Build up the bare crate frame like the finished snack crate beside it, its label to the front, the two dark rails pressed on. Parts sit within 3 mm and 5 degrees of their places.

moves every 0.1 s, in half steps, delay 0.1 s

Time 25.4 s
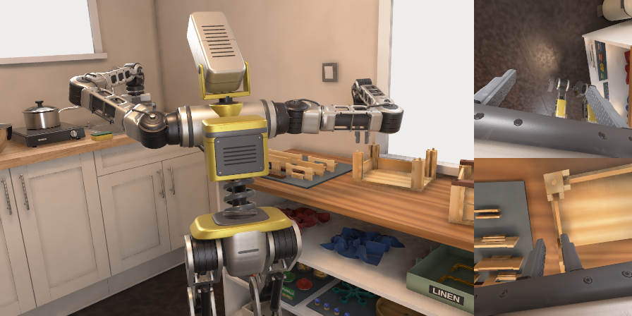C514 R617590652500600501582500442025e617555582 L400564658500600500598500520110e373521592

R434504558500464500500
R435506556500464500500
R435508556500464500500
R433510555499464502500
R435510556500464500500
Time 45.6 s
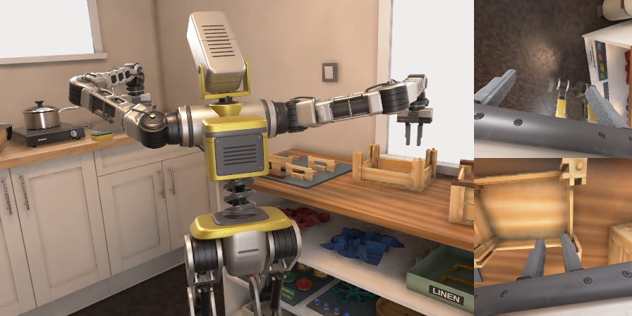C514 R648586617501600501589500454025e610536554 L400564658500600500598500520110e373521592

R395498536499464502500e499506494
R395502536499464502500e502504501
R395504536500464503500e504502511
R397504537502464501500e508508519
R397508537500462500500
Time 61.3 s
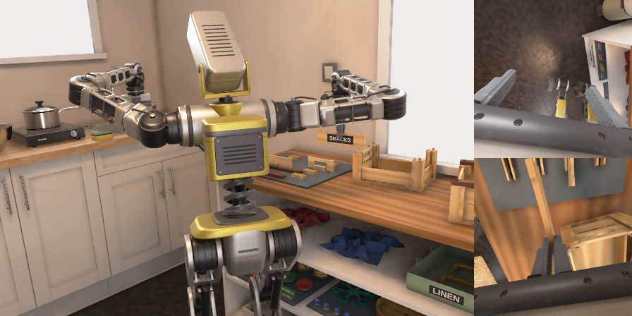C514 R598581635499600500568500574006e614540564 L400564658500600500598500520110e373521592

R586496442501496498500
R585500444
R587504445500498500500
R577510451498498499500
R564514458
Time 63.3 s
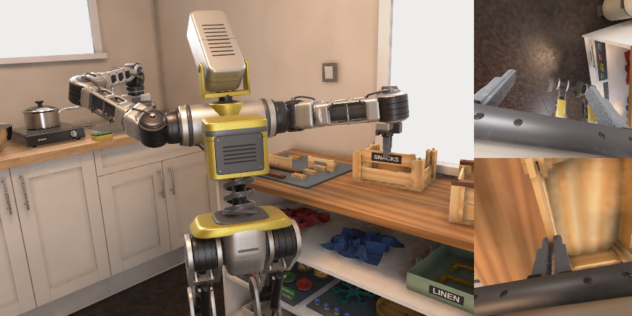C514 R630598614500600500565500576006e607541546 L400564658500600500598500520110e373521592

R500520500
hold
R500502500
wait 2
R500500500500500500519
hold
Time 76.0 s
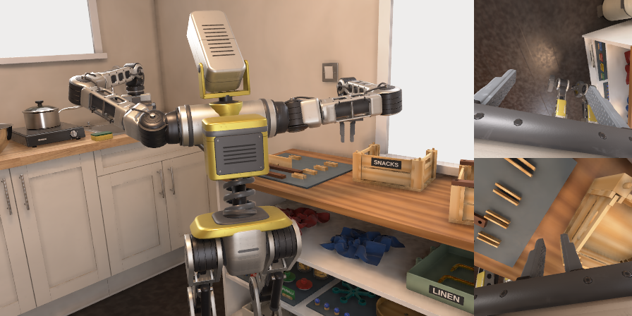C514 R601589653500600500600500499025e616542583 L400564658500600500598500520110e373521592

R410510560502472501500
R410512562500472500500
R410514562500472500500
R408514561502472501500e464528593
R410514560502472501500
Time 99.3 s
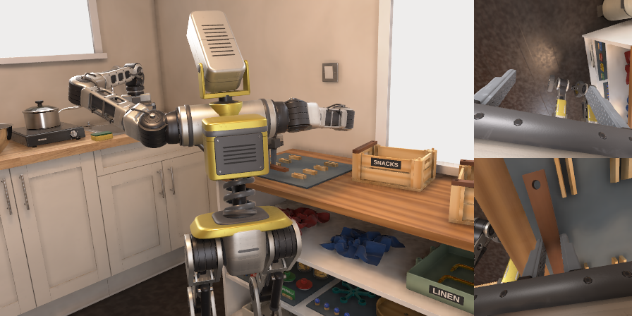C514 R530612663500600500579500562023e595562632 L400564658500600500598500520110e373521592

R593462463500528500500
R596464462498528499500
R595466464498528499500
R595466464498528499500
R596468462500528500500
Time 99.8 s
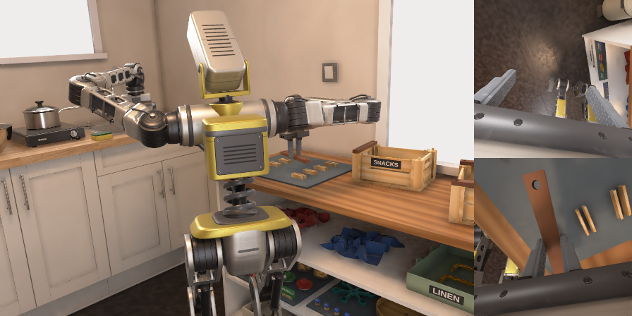C514 R554602653500600500592500540023e611552609 L400564658500600500598500520110e373521592

R596468462500528500500
R596470462500526500500e510476400
R596472462498526499500e504480402
R598472464498528499500e498484410
R598472464498528499500
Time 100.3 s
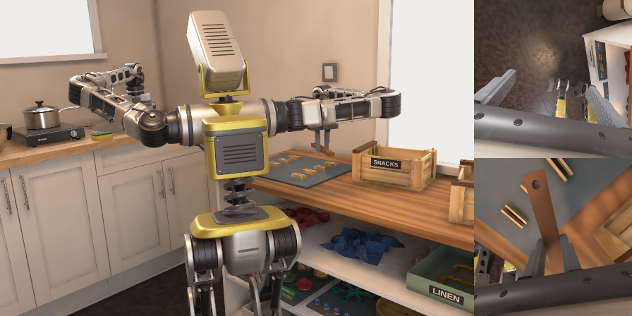C514 R580594643499600500599501516023e617543581 L400564658500600500598500520110e373521592

R598474464500528500500
R599478462500528500500
R597478461500528500500
R596478462498528499500
R599480462500528497500e489494469
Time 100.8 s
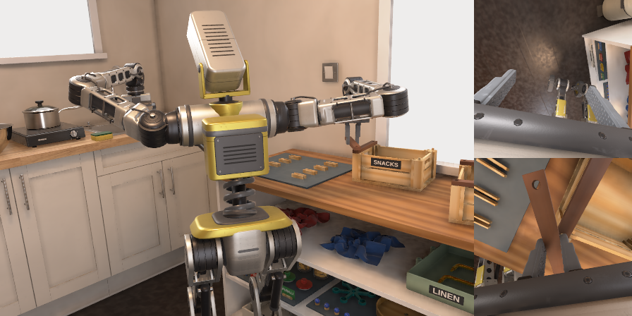C514 R609586632499600500599501487023e613539560 L400564658500600500598500520110e373521592

R601482463500528497500e491498473
R599484462500528500500e493500482
R599488462500528500500e496498489
R599492462500526497500e498496496
R602496462500526497500e500496503
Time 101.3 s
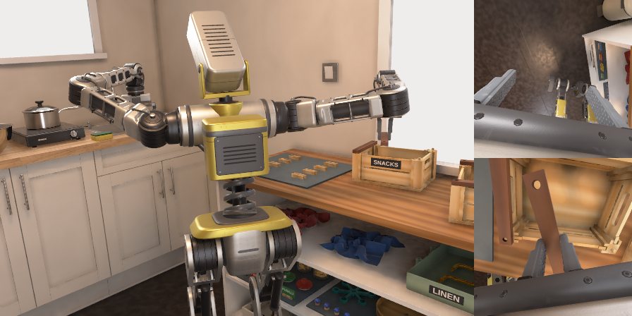C514 R633582623499600500593501464023e611538555 L400564658500600500598500520110e373521592

R601504463498528499500e505498514
R597512465498528499500e507500520
R583526470500524497500e507508518
R565536477501520498500
R541540486501516498500
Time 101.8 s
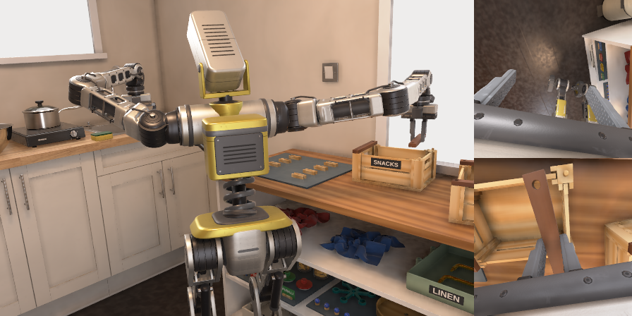C514 R658585613499600500582500442023e612539559 L400565658500600500598500520110e373521592

R519536494498512499500
R506520499
hold
hold
R497504500
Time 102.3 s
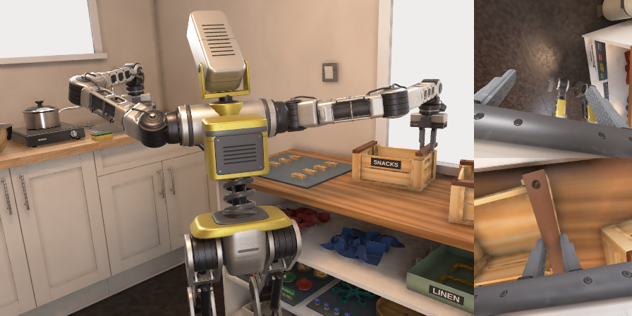C514 R664592611500600500576500435023e613540561 L400564658500600500598500520110e373521592

R497510500
R500512500
R500514500
R500516500
R500518500502500501500
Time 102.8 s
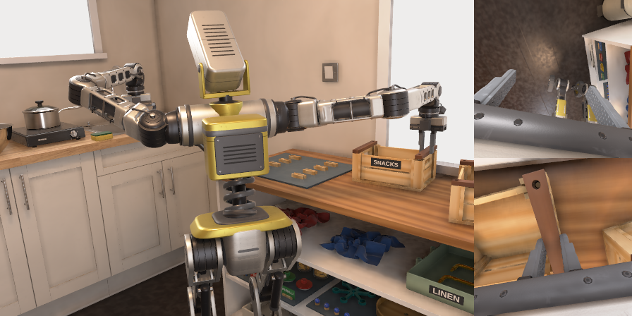C514 R664594611500600500576500435023e613541560 L400564658500600500598500520110e373521592

R500516500
R499520502
R499522502500500500500
hold
hold
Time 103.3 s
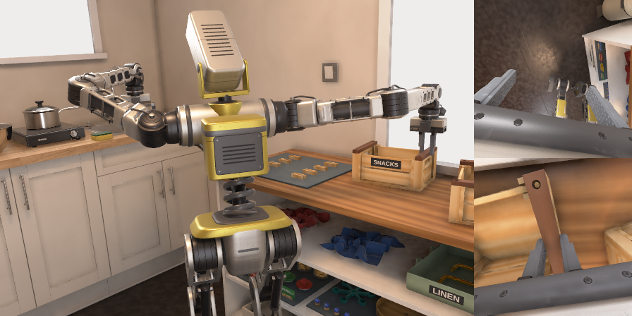C514 R664595611501600501576500435023e613541560 L399565657500600500598500520110e373521592

R499508502
R499498502
R499496502
hold
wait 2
R500498500500500500522
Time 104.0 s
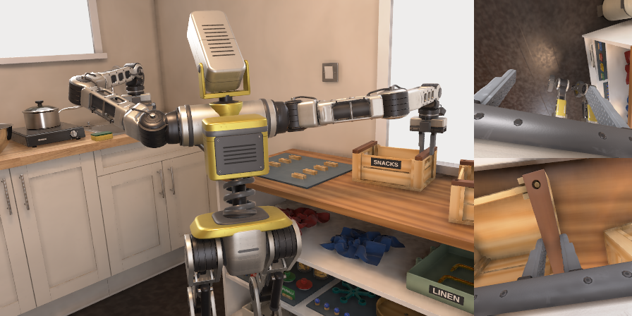C514 R664595611500600500576500435023e613541560 L400564658500600500598500520110e373521592

R498496499
R498478499
R496458499
R485438496e494488491
R466428492e490486477
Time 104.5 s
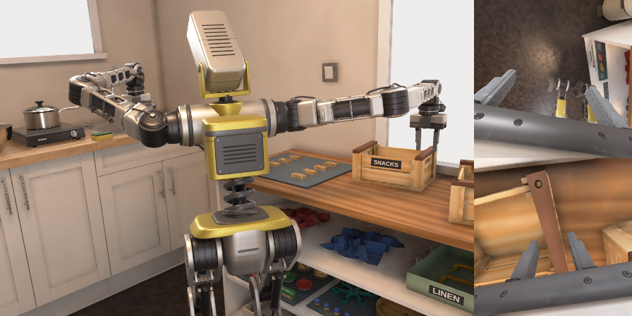C514 R664590611500600500576500435045e613539560 L400564658500600500598500520110e373521592

R439436484
R417450480
R411466478
R420480480e475500451
R438490486
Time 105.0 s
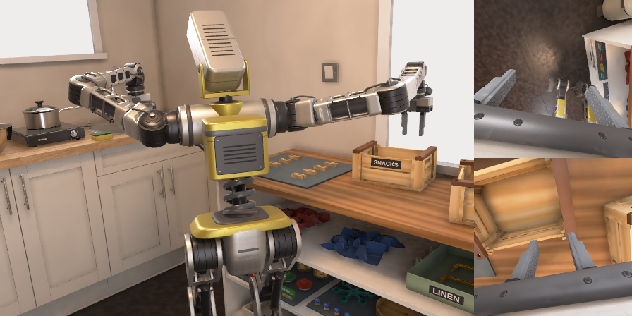C514 R645575607501600500576499435045e606535546 L400564658500600500598500520110e373521592

R456496492500500503500
R476500495
hold
hold
hold
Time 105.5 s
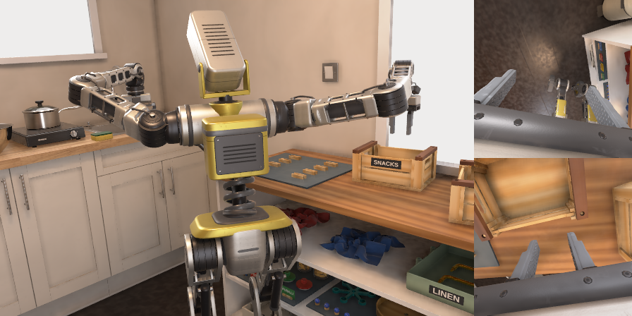C514 R637574605500600500576500435045e604536543 L400564658500600500598500520110e373520592

R499500502
hold
hold
hold
hold
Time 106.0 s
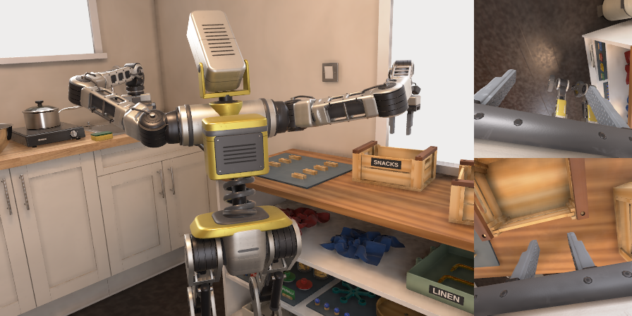C514 R637574605500600500576500435045e604536543 L400564658500600500598500520110e373521592

hold
hold
hold
hold
hold
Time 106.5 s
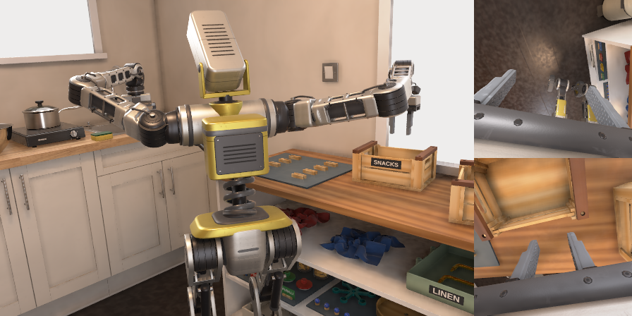C514 R637574605500600500576500435045e604536543 L400564658500600500598500520110e373521592

done
